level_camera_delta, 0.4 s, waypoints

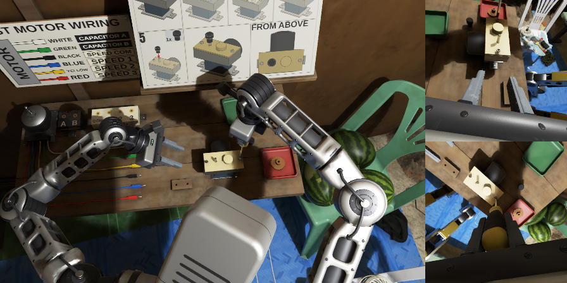R 84 845 400, -2 100 1, 50 0 87, 29. L -97 972 393, 73 68 -5, -8 0 -100, 40. Base. Camera 1860, 0 91 41, 100 0 0

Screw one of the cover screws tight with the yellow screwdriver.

R498500501499389500490 L500500500 B500500500
